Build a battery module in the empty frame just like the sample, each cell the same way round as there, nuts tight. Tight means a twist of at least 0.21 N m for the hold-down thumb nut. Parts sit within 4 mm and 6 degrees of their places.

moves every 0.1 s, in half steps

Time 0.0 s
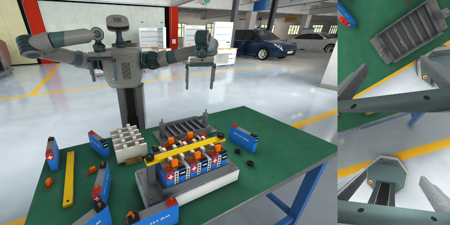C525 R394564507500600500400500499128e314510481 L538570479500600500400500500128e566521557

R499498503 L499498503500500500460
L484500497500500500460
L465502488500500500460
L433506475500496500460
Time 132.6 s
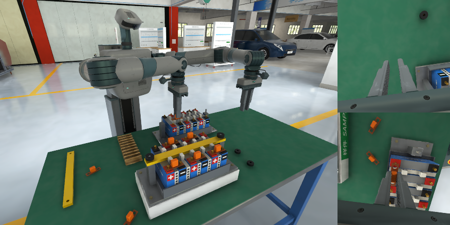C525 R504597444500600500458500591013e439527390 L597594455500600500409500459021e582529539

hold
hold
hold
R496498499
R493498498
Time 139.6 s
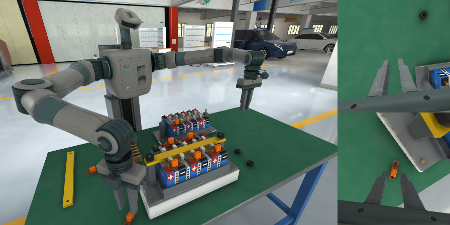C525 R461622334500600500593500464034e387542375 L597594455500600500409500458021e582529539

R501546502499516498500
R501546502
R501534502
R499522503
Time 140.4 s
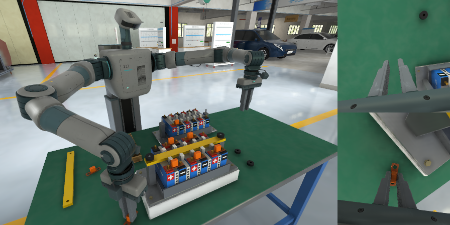C525 R462632334501600500590500457013e388547375 L597594455500600500409500458021e582529539

hold
hold
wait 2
R499474503
R500448506500498500500
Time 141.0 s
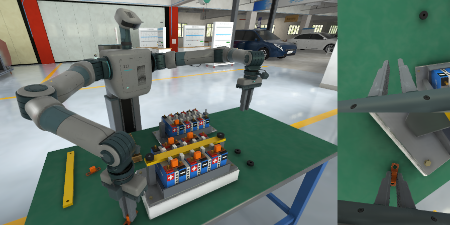C525 R462631334500600500590500457013e388547375 L597594455500600500409500458021e582529539

R499416523500492500500e491456499 Le499502490
R498396547500482500500
R497396576500468500500
R495408602501454502500
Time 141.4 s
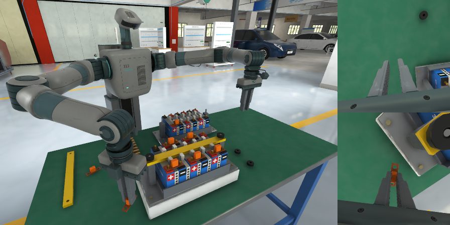C525 R462616340501600499594499465013e383538375 L597594455500600500409500459021e582529539

R495428623501440502500
R494442634503432501500
R496454640503428501500
R495464642503426501500
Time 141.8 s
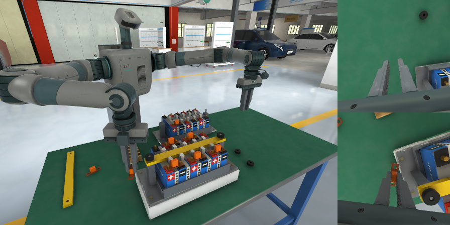C525 R461605361500600499600500501013e376533376 L597594455500600500409500458021e582529539

R500470645503426501500e501480502
R505474647503426501500
R515474646503426501500
R525474643502426499500
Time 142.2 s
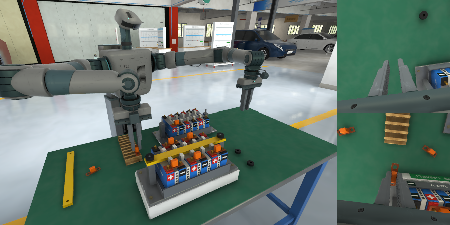C525 R461601385500600499591500542013e377530376 L597594455500600500409500458021e582529539

R538474639502426499500
R550474635502426499500
R563474631503426501500e613480504
R573474624503426501500e625478510
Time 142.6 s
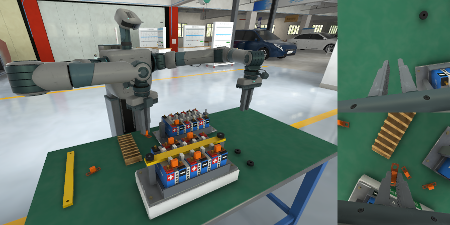C525 R468597405500600499568500573013e390527376 L597594455500600500409500458021e582529539

R585472616502426499500e634480518
R595474606500426500500e638482525
R602474597500426500500e641484535
R611476591502426499500
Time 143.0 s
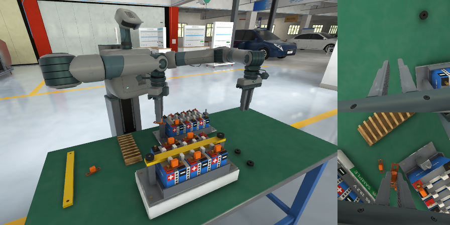C525 R482593424499600500531500595013e414523380 L597594455500600500409500458021e582529539

R615478585501428497500
R617482582501428497500
R618488580499432498500
R615496579499436498500
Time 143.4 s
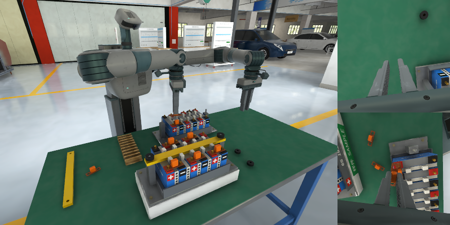C525 R505589440499600500484500599013e437522390 L597594455500600500409500458021e582529539

R607512573499450498500
R594528564501464497500
R566540544501480497500
R538544526501490497500
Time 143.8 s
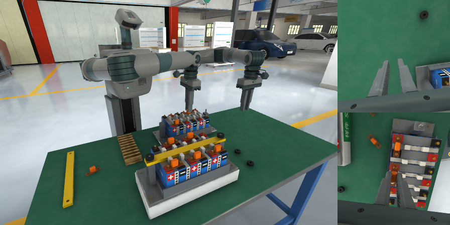C525 R520592451499600500461500592013e454526400 L597594455500600500409500458021e582529539

R516530510
R503516501
R498504501499500498500
hold
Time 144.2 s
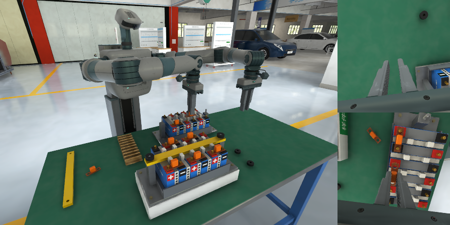C525 R524597453500600500458500591013e456529402 L597594455500600500409500459021e582529539

hold
hold
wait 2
R495496497
hold
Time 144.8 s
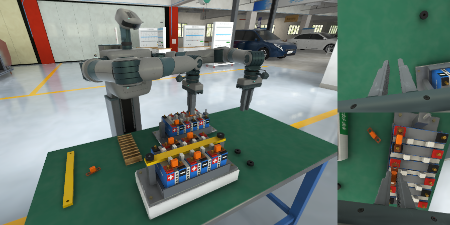C525 R524597453500600500458500591013e456529402 L597594455500600500409500458021e582529539

R495498497
hold
hold
hold
R496508501
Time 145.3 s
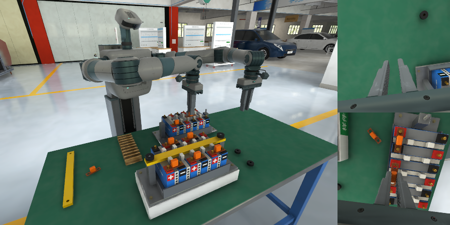C525 R523597453500600500458500591013e455529401 L597594455500600500409500458021e582529539

R496518501
R497524503
R497522503
R497518503
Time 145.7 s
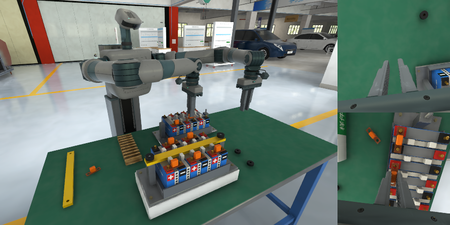C525 R523601453500600500458500591013e456531401 L597594455500600500409500458021e582529539

R496516501
R496516499
R496516499
R497514499
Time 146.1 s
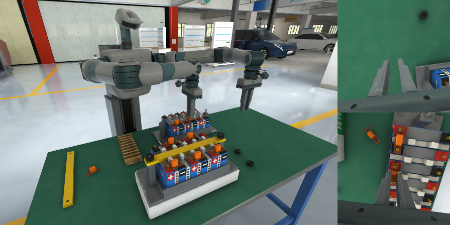C525 R523604453500600500458500591013e456533401 L597594455500600500409500458021e582529539

R498512501
hold
hold
R496500501501500497510
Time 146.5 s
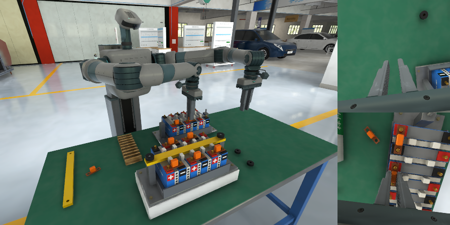C525 R523605453500600500458500591013e456533401 L597594455500600500409500458021e582529539

R496496501501500497508
R498480501
R497458499
R492436494
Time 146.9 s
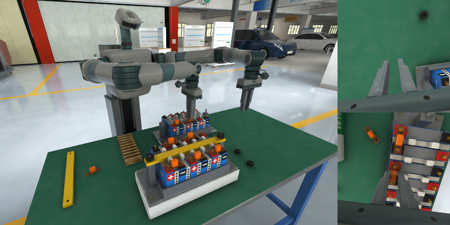C525 R523603453501600500458500591021e455532401 L597594455499600500409500458021e582529539

R483428487500502500500
R464440465500508500500e460462475
R444462444500516500513
R425492423501522502500
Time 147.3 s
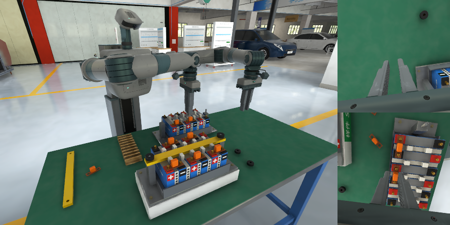C525 R519593448501600500462500592025e449526397 L597594455499600500409500458021e582529539

R418514413501526502500
R412532408501530502500
R412542408500530500500
R413550410498530501500
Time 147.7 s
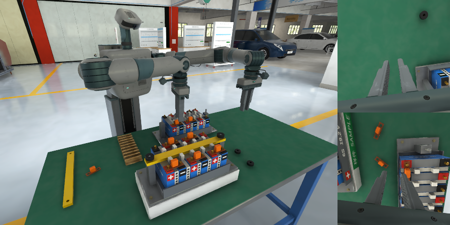C525 R507596435501600500475500597034e433528387 L597594455500600500409500458021e582529539

R415556412498530501500
R418562415499530503500
R422570420501530502500e408542468
R432578431501526502500e416544474
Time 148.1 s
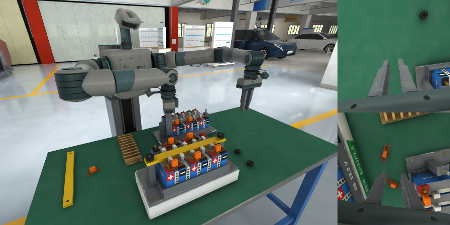C525 R492607418500600500495500600034e416535379 L597594455500600500409500458021e582529539

R444580444500522500500e436546483
R463572463500514500500e459540490
R479556481e480534496
R491532492
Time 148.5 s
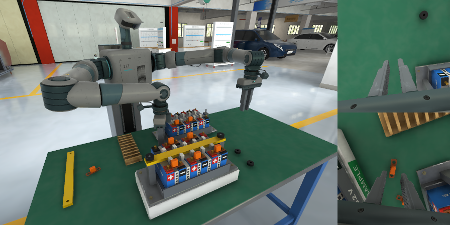C525 R484620410500600501505499600034e407541377 L597594455500600500409500458021e582529539

R496514499498502501500
hold
hold
hold
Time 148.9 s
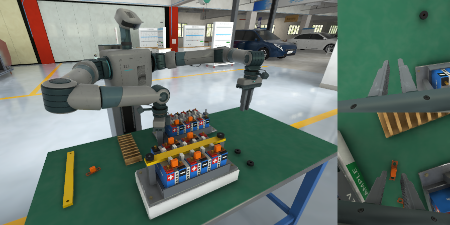C525 R484622410500600500506500600034e406543377 L597594455500600500409500458021e582529539

hold
hold
hold
R501498502
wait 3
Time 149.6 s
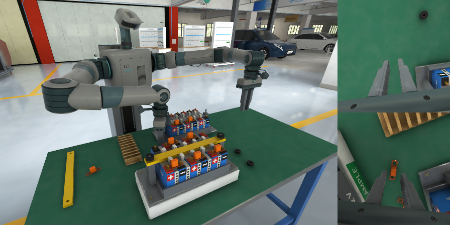C525 R484622410500600500506500600034e407543377 L597594455500600500409500458021e582529539

hold
R498518501
R497538499499498498500
R497550499
R497548499
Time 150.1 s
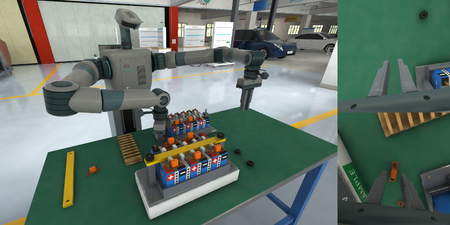C525 R484627410500600500505500600034e407546377 L597594455500600500409500458021e582529539

R498536501
R498522501500500500500
hold
R499504503500500500466
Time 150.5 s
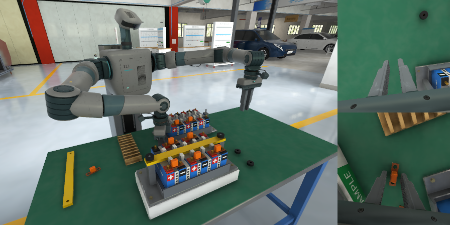C525 R484632410500600500505500600034e407549377 L597594455500600500409500458021e582529539

R498498501
hold
R498496501
hold
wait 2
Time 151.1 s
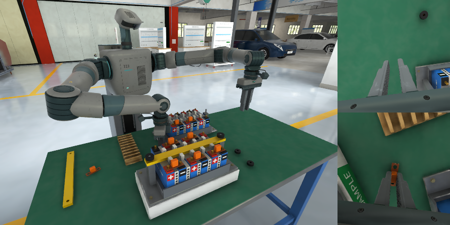C525 R484632410500600500505500600013e407549377 L597594455500600500409500458021e582529539

hold
R498474501
R499448503
R502410512500494500500
R504386526500488500500e513434502 Le499502490
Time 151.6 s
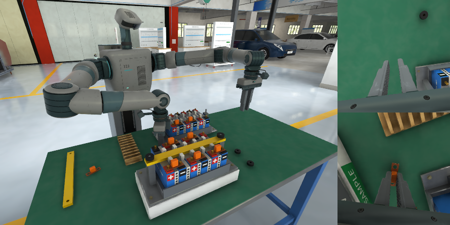C525 R484625410500600500505500600013e407545377 L597594455500600500409500458021e582529539

R511374547500482500500e527426506
R516378569501478502500e543428511
R522392589501476502500e563434520
R528408607501474502500
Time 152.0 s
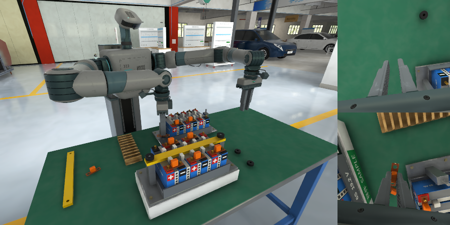C525 R487605420500600500493500600013e413532379 L597594455500600500409500458021e582529539

R531426618500474500500
R534440628502474499500
R534452632502474499500
R535462636502474499500
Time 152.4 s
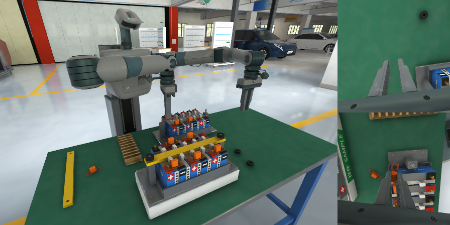C525 R493594441500600500478500597013e429525385 L597594455500600500409500458021e582529539

R536472638500474500500
R536482638500474500500
R533500628502476499500e602492570
R527520611502482499500
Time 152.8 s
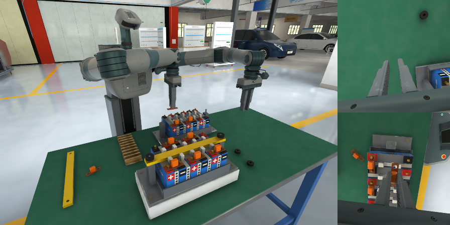C525 R499591464500600499463501593013e448521397 L597594455500600500409500458021e582529539

R517536579502488499500
R508540546
R502530520
hold
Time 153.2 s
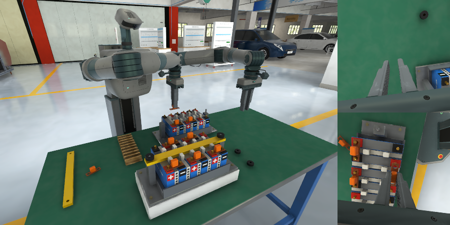C525 R502597474500600500458500591013e456524403 L597594455500600500409500458021e582529539

hold
hold
hold
R498508501
